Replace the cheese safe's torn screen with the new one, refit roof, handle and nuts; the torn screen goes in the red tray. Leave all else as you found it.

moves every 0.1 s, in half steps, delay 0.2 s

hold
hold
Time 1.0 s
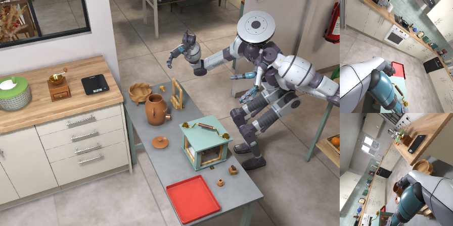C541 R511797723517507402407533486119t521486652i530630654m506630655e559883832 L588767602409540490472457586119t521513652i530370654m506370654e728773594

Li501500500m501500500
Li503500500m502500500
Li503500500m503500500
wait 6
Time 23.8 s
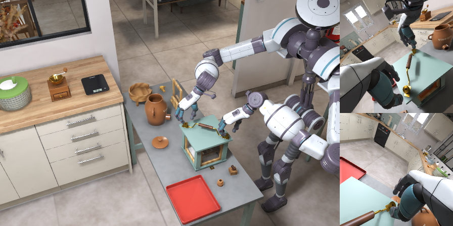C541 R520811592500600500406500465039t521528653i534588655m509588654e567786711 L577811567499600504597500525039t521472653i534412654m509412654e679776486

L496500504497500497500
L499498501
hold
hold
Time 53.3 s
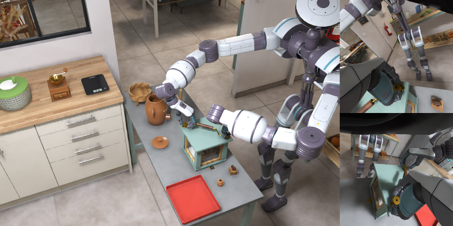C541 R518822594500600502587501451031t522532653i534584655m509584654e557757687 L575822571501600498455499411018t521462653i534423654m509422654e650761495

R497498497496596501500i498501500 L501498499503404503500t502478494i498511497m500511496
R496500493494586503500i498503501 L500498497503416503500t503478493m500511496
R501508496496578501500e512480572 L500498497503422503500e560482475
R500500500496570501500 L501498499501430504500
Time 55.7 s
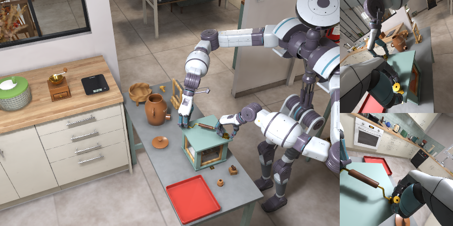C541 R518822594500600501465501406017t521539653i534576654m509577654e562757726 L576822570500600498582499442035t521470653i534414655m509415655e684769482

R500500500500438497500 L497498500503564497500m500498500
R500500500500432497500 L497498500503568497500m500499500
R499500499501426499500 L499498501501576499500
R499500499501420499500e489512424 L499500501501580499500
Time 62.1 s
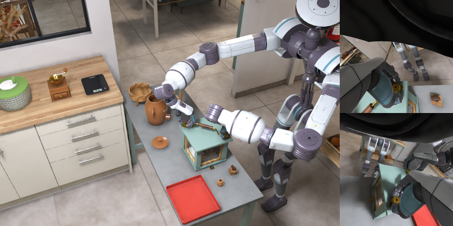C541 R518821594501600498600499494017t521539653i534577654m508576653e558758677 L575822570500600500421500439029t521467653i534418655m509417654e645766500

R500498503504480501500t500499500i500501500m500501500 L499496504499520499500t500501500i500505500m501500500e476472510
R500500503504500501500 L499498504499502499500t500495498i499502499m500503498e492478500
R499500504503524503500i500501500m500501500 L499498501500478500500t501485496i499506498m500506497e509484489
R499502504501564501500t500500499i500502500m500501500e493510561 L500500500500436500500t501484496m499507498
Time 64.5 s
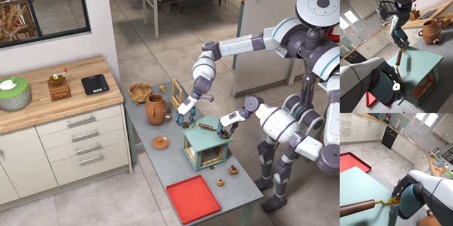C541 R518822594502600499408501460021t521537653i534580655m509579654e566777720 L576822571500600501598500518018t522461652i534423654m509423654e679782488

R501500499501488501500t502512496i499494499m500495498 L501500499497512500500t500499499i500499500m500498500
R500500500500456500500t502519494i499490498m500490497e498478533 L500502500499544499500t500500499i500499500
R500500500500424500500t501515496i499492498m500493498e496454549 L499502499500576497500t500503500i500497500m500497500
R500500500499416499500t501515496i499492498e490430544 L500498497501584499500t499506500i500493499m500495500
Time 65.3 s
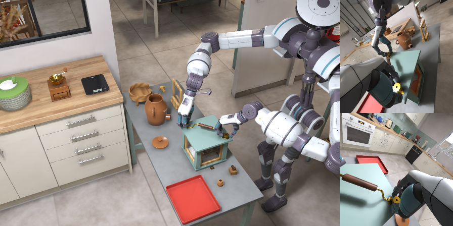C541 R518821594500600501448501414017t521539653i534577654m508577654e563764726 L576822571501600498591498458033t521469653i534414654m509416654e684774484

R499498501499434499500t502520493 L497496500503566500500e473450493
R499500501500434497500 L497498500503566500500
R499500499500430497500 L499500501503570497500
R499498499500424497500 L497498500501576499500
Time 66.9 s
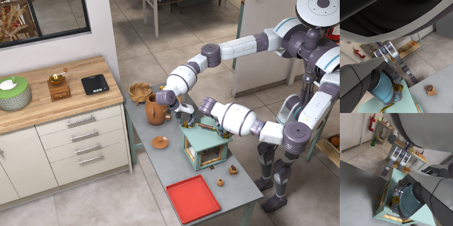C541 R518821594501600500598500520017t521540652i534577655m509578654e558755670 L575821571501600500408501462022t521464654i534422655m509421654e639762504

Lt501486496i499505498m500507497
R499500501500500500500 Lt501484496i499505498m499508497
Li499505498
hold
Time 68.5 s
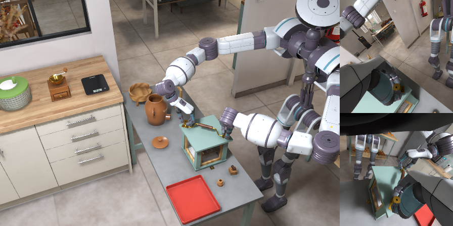C541 R518817594500600502586501449017t521540652i534577655m509578654e556754689 L575822571502600498510498401018t522461653i533423654m509423654e665760487

R500502500497566500500 L501496499503426503500
R500500500497562500500 L501496499500430503500e541500487
R503502500497562500500e507480569 L501496499499432501500e533534496
R503500500497566500500 L500496500499430501500e527568507
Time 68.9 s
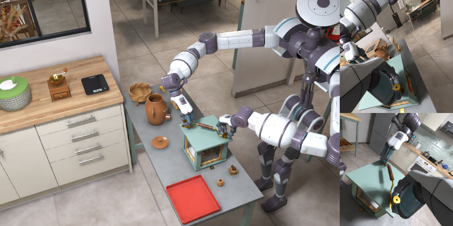C541 R517817594501600502544501410017t521540652i534577655m509578654e558754711 L576822571501600500568499427018t522461653i533423654m509423654e680758480

R503500500499568501500 L503500500497426503500e518586518
R501500501499566501500 L501500499497424503500
R501500501497564503500e505460537 L500500500497428503500
R500500500497560503500 L500500500497434503500
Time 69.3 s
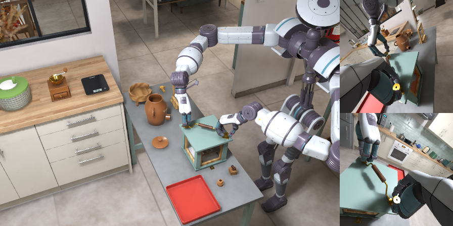C541 R518817594501600502501502400017t521540652i534577655m509578654e559748720 L576821571501600500594499467017t522461653i533423654m509423654e684769482

R501498499499558501500e504490516 L500500500497436500500
R501500499500560500500e507532513 L500500500497450500500
R500500500499564501500e508566506 L500502500497474500500
R499500499500568503500t503519494m499489496e509586494 L500502500496490499500t501481494m499511496
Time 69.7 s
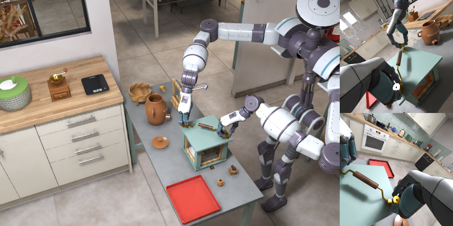C541 R518817594502600500452501412017t521540652i534577655m509578654e560745726 L576821571500600500598500519017t522461653i533423654m509423654e677779488

R500498497501578504500e510604473 L500498500497496500500t500487496i499507498m500508497
R500498497503590503500e506590452 L500496497
R499498499500568503500
R500496497501530504500 L500498497499500499500
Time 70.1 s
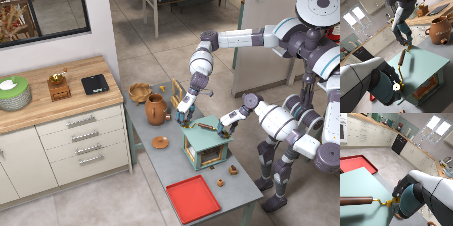C541 R518817594502600500416501446017t522539652i534577655m509577654e562760724 L576821571500600499597500524018t522462653i533423654m509423654e676780489

Lt500484496
Lt501482494i498509497m499510496
Lt501479494i498510497m499511496
Lt500483495i499508498m499509497
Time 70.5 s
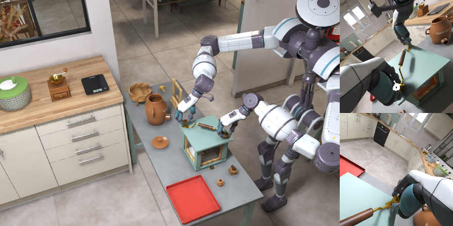C541 R518817594500600500406500466017t522539652i534577655m509577654e562766718 L575820571500600499597500524018t522462653i534423654m509423654e675779489

Lt500486496i499507498m500507497
R500500500 L500500500m500508497
R504500504 L499498499t501482495i498509497m500510496
R517500511 L496488496t500486496i499507498m499508497
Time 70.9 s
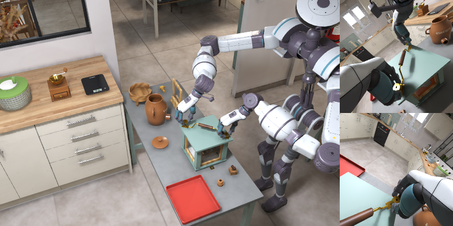C541 R518817594500600500406500466017t522539652i534577655m509577654e562766718 L576820571500600499597500524018t522461653i534423654m509423655e675779489

R534500520 L483480489
R552500530499496499500 L458484474t500484495m499508496
R563504533500492497500 L438496466t500486496
R564506524501488499500e511498537 L431502470501504501500m500507497
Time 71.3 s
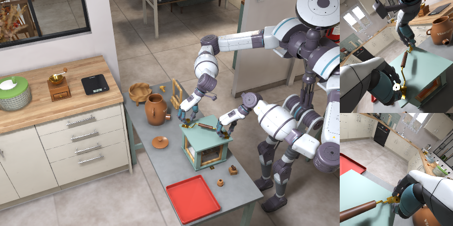C541 R525817598500600500406500465017t522539652i534577655m509577654e563767723 L571818568500600499597500524018t522462653i534423654m508423655e674778489

R561506513500482500500e508496531 L431506481501506501500t500484496i498508498m500508497
R558508505500478500500e508500525 L435506491500508500500t500482494i498509497m500509496
R557512500501476499500t501519494i499490497m499491496e508504520 L439510498500510500500t501480494i498510497m500510496
R550508499500478497500e507502516 L442508501500510503500t501479493
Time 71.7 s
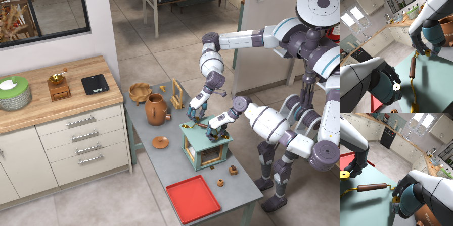C541 R539819602500600500412500453017t522539652i534577655m509577654e566768731 L556819563501600499598499520018t522461653i534423654m508423654e667778491

R540510500500482497500e506502514 L453512501500508503500
R525514500500488497500 L473516501
R510510499 L489512503499502501500
R504512499500498500500 L496512501t500484495i498508497m500509496
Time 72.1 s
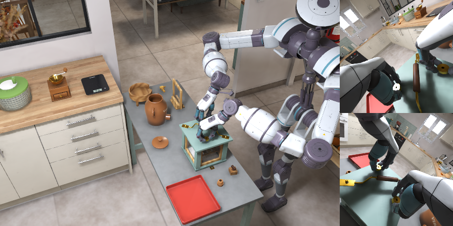C541 R547821601501600500418501442017t521540652i534577655m508577654e567768733 L546821563501600499599499514017t522461653i534423654m509423654e662778494

R501512499t500513497i499494498m500494498 L500512500t500491497i499505498m500505498
R500506500t500503499i500498499m500498499 L500508500t500498500i500501500m500501500
Rt501500500i500501500m500501500 Lt500499500i500499500m500499500
Rt501500500 Lt500499500
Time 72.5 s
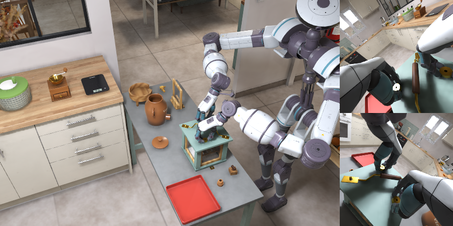C541 R548823601501600500419501441018t521539653i534577654m508577654e567769733 L545823564500600499599500514018t521462653i534423654m509423654e661780495

Rt500500499i500501500m500501500 Lt500500499i500499500m500499500
Ri500501500m500501500 Li500499500m500499500
Rt500497500i500504500m500504500 Lt500503500i500496500m500496500
Rt500494500i499507500m500507500 Lt500506500i500492500m500492500
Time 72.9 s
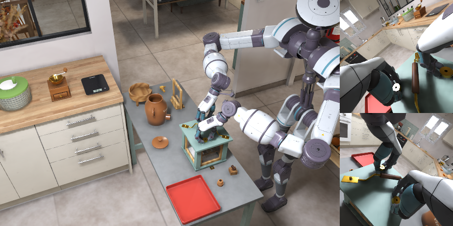C541 R548823601501600500419501441021t521537652i535579655m508579654e567769733 L545824564500600499599500514022t521464653i534421654m509421655e662780495

Rt500493501m501505500 Li500494501m500494500
Rt500496501i500503500 Li500497500m500497500
hold
hold
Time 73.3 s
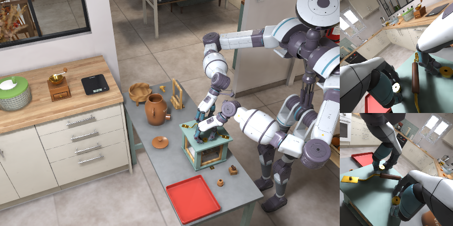C541 R548823601501600500419501441034t521530653i534586655m509585654e567769733 L545824564500600499599500514034t521469653i534415655m509414655e662780495

Lt500500501
hold
Ri499500500
R500494500499502499500t500502500i499498500m500499501 L500494500501498499500t500498500i500501500m500502500
R499476501499508496500t500506499m500499500 L501476499506494497500t501495499m500502499
R496462501497514492500t500501500i500499500m501500500 L501460499508486497500t500499500i500499500m500501500
R489462503496522487500i500499500m500499500 L506460494513478493500t500499500i500499500m500501500
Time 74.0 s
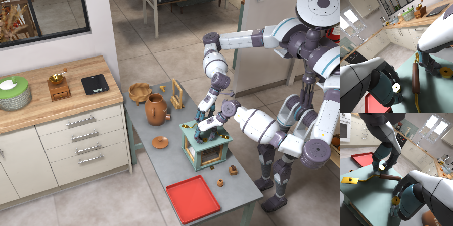C541 R547821601502600500418502443031t521533653i533584655m509584655e567769733 L546822564501600500599499516032t521468653i534415654m509416654e661779495

R483472506496528482500t500499500 L511472492516472490500t501491498i499504499m500504499
R479486507497530480500e496494493 L516488490517470489500t502482495i499509498m500509497
R476498507496530482500e497496494 L518498490517470489500t500502500i500500501m500499500
R475502508496532482500 L520502489516468490500t499509502i501498501m500497501
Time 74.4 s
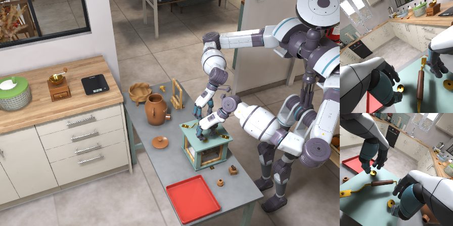C541 R545815602512599495410509458030t521533653i533583655m509583655e566767733 L547815563505599510594492532024t522462652i533417654m509418654e660778495

R476502510496532482500 L520502489517468492500m500495502e510504496
R475500508494530480500 L520500489518470490500
R475502508494530480500 L520502489517470489500
R476502510496532482500 L520504489517468489500
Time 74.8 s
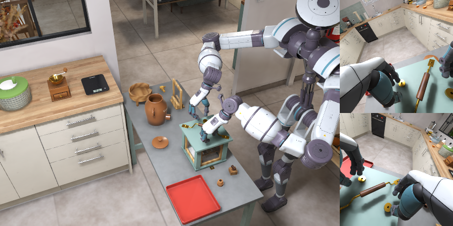C541 R540815604526595486405524482030t521533653i533583655m509583655e566768731 L553815561508596527582478553029t521467653i534417654m509417654e663780494

R476504510496532482500 L520504489517468489500
R476504510496532482500 L520502489517470492500
R476504510496530482500 L523504489516470490500
R476502510494530483500 L523502489517470489500
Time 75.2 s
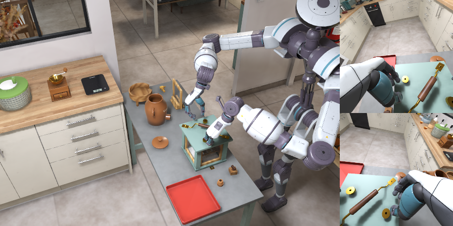C541 R535815605534591476407536501030t521533653i533583655m509583655e567770731 L556816559508591540567466566030t521467653i534417654m509417654e665782494

R476502510494532483500e501500501 L521502487517470489500
R477504511496532482500 L520504489518470490500
R477504511496530482500 L521502490518468490500
R479504510494530480500 L524504490517468489500e521506493
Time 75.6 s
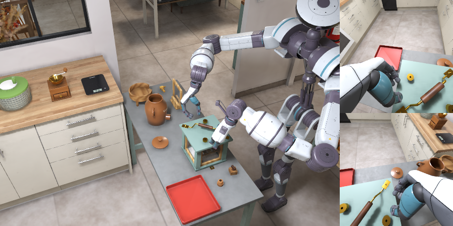C541 R530816607539584463415549521030t521533653i533583655m509583655e567771731 L561816557503585553547452574030t521467653i534417654m509417654e670784493

R479504510494532480500 L523502489516470490500e523504492
R479502510496532482500 L523504489517470489500e524506493
R480504508496530482500 L523506492518470490500
R480506508496530482500 L520506492518470490500
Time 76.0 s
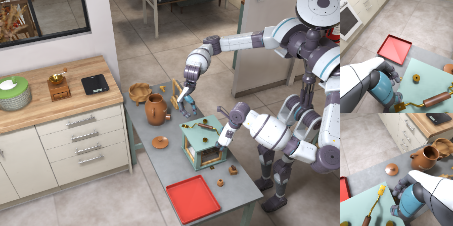C541 R526816609541576450431562537030t521533653i533583655m509583655e568773731 L566816555495577563525440576030t521467653i534417654m509417654e675786492

R482512507496530482500 L518510493517470489500
R489520503494530480500 L516518496517470489500
R494528500494532480500 L510530501518470490500
R501538496496532482500 L504540507518468490500
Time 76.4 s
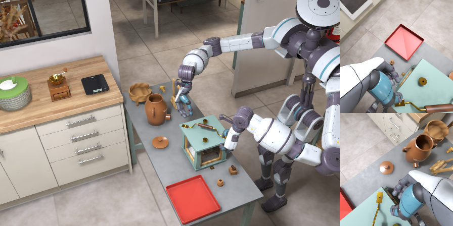C541 R522818610539568438451572549030t521533653i533583655m509583655e568775731 L570818554485569571502429570030t521467653i534417654m509417654e680789491

R503542494494528483500e508522500 L500542508516470490500
R504536493496522487500 L500536508513478493500
R503526497499516490500 L500526506507486496500
R501510499499508496500 L500512503503492497500
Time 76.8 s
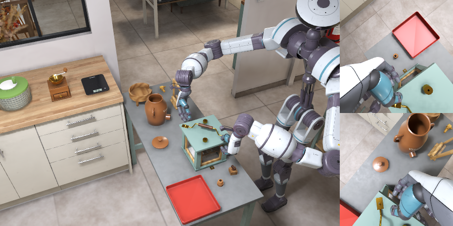C541 R522827608532560427475580555030t521533653i533583655m509583655e571781731 L570827556472560575481420557030t521467653i534417654m509417654e685796493

hold
R500500500500500500500
hold
hold
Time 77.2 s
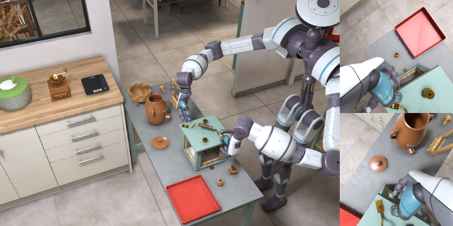C541 R522828608531559425478581555030t521533653i533583655m509583655e571782731 L570828556470560574477420555030t521467653i534417654m509417654e686797494

hold
R501504499492500497500 L499504501508500503500
R501506496484500493500 L500508503518502507500
R504510496476500490500 L501512504525502511500
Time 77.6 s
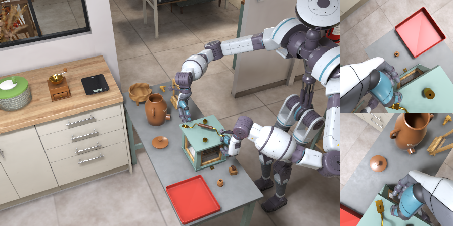C541 R522828608531558425478581554030t521533653i533583655m509583655e571782731 L570828556470559575478419555030t521467653i534417654m509417654e686797494

R504506493470500487500 L499510504530500513500
R504510493468500487500 L497510506532500513500
R501508493468500487500 L497510506532500513500
R501510496468500487500 L497510506532500513500
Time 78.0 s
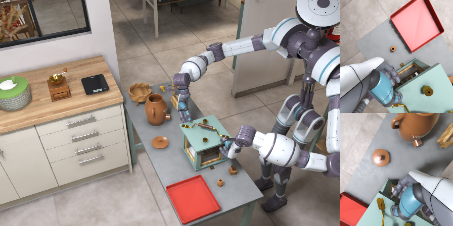C541 R523829606535538414487593535030t521533653i533583655m509583655e576789735 L569830558466538586486407535030t521467653i534417654m509417655e694802495

R503510494468500487500t500501500i500498500m500498500 L497510506530500513500t500498500i500501500m500502500
R501508496472500489500t500504500i500495500m500495500 L499508504527500513500t500494500i500504500m500505500
R501504496476500490500m500495500 L499506504524498510500m500505500
R501504496482502493500t500504500i500495500m500495500 L499506501518498507500t500495500i500504500m500505500
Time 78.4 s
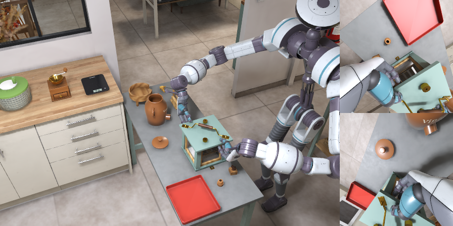C541 R523830604538516409495599515028t521533653i533582655m509582655e581795736 L569831560464517592494401515028t521466653i534418654m509418655e699807498

R501504499489502494500t500504500i500495500m500495500 L499504501513500504500t500496500i500504500m500505500
R501504499490500496500i500495500m500495500 L499502501510500504500t500496500i500504500m500505500
R500502497492500497500t500504500i500495500m500495500 L500502503508500503500t500496500i500505500m500505500
R501502499t500504500i500495500m500495500 Lt500496500i500505500m500505500
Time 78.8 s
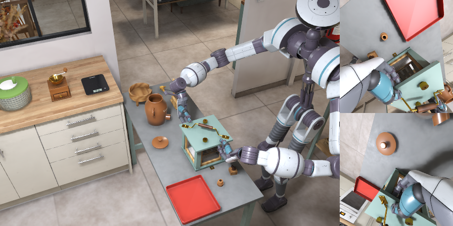C541 R524830604538503407500600503016t522539653i533575655m509575655e584800736 L568831560463503593499400503015t522460653i534423654m509424655e703811501

R500496500499500499500t500504500i500494500m500495500 L500496500t500501500i500505500m500505500
R500486500t500504500i500499499m500500499 L500486500i500505500m500501500
R501476499t500501500i500498499m500498499 L500476500t500497499i499501499m500502498
R501470499t500505498i499496498m500496498 L501470501t500492498i499502499m500503498e499486490
